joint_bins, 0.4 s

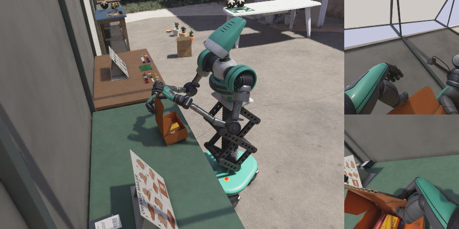R joints 28 18 -11 103 53 -69 44, 553 -71 165, -5 81 -58, 99 -3 -13, 3, tips 13 24 123, 22 42 123, 6 43 123, -10 43 56, -22 42 51. L joints 24 17 -24 118 55 -21 -24, 529 -31 322, 65 -67 -36, -24 27 -93, 44, tips 13 -24 123, 21 -84 125, 4 -83 125, -12 -84 121, -27 -86 110. Torso joints 252. Base. Camera 951 1484 1122, -27 -81 -53, -93 37 -8

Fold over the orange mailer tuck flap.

127 128 128 131 128 128 129 0 128 128 128 128 128 128 128 125 125 128 128 128 128 128 128 112 142 119 135 136 148 118 202 130 137 127 128 128 128 128 128 128 128 128 128 128 128 128 128 128 128 128
